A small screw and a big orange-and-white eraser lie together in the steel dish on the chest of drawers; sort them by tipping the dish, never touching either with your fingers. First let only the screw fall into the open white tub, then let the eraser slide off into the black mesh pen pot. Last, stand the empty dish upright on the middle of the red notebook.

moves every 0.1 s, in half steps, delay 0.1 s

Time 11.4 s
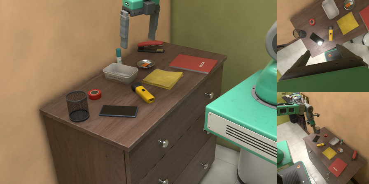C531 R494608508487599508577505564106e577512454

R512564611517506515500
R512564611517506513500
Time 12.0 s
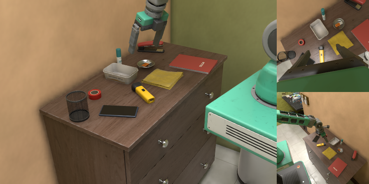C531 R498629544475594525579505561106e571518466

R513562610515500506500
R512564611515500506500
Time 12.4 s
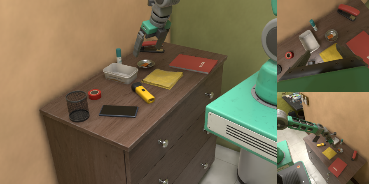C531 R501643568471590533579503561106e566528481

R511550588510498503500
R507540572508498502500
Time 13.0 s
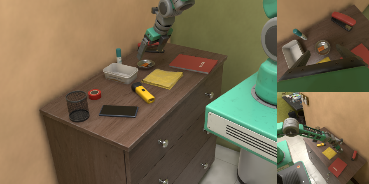C531 R504654588469587539577500563106e563541496

hold
hold
hold
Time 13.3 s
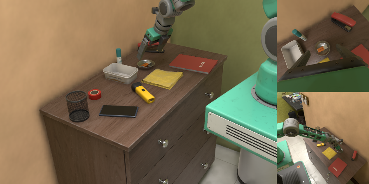C531 R504654589468587539577500563106e563542496

R493512504
R485526508500498500500
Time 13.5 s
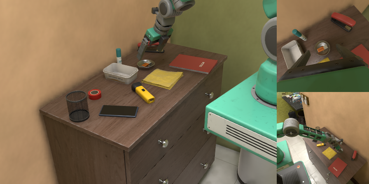C531 R503655589468587539578500563106e563542496

R482544512
R482552514500498500500
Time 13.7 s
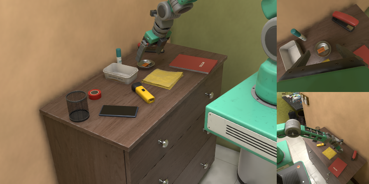C531 R502659590468587539577500564106e562545498

R487548509
R495534503
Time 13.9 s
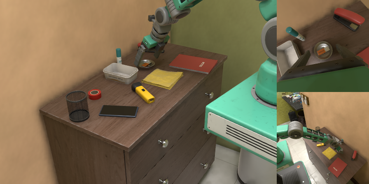C531 R500665591468587538577500564106e560549500

R500520500
R500512500
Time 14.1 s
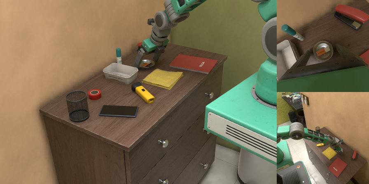C531 R499667592468587538577500564106e559552502

hold
hold
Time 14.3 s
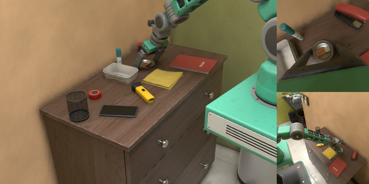C531 R499669592468587538577500564106e559553502

R502500499
hold
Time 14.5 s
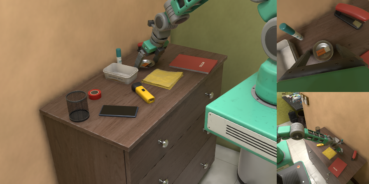C531 R499669592468587538577500564106e559553502

R500500500500498500460
R500500500500498500460
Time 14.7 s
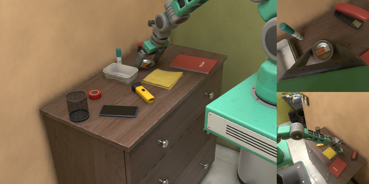C531 R500669591468587538577500564106e559553502

R500500500500500500460
hold
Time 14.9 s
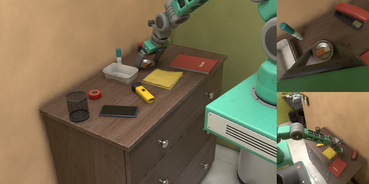C531 R500669592468587538576500565106e559553502

R498500499500500500460
R500500500500500500460
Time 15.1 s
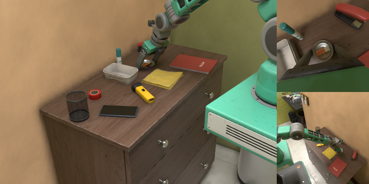C531 R500669591468587538576500565087e559553502

R500500500500500500460
R500500500500500500490
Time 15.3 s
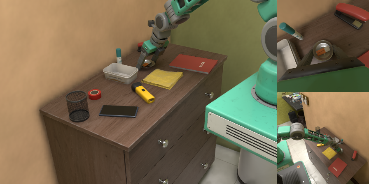C531 R500669591468587538576500565078e559553502

R500500500500500500490
R500500500500500500490
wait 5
R500488500
R500474500
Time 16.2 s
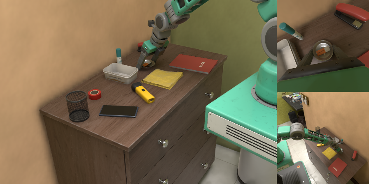C531 R500669591468587538576500565077e559553502

R495452495501500502500
R489436489
